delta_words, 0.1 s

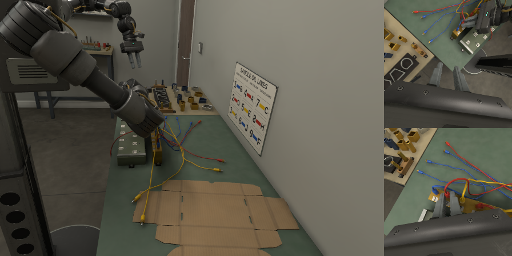R -148 506 1111, 53 70 47, 66 0 -75, 11. L -268 312 1321, 28 91 -29, -73 1 -69, 27. Base. Camera 1496, 4 44 90, 100 -9 0

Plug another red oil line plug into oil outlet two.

R left 1 down 3 tipaway 0 close 11 L right 0 B500500500
